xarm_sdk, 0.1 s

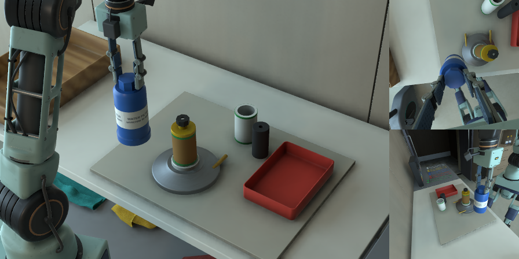R 480 -20 267, -1 0 -100, -22 -98 0, 46. Base. Camera -664 -538 1116, 74 23 -63, 27 -96 -4
arm.set_servo_cartesian([479.6, -19.7, 267.1, -179.9, 0.7, -12.6])
arm.set_gripper_position(285)
base.move(0.0, 0.0, 0.0)

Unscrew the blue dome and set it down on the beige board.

arm.set_servo_cartesian([479.7, -15.7, 218.7, -180.0, 0.9, -38.0])
arm.set_gripper_position(228)
base.move(-0.1, 0.1, 0.0)
